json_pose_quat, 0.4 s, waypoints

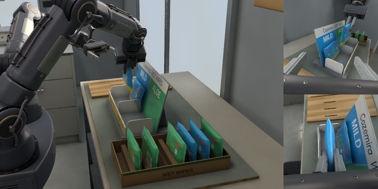R 481 187 212, 0 59 -81, 100 0 0, 13. L 441 457 203, 46 -87 -19, -88 -47 0, 110. Base. Camera 234 -1009 611, 23 90 -38, 97 -25 -2
{"right": {"position": [0.481, 0.187, 0.212], "rotation": [0.217, -0.673, -0.672, -0.219], "gripper": 0.013}, "left": {"position": [0.441, 0.457, 0.203], "rotation": [0.328, 0.662, -0.398, 0.544], "gripper": 0.110}, "base": [0.000, 0.000, 0.000]}

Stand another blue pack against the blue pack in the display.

{"right": {"position": [0.481, 0.242, 0.212], "rotation": [0.217, -0.674, -0.672, -0.218], "gripper": 0.011}, "left": {"position": [0.441, 0.457, 0.202]}}
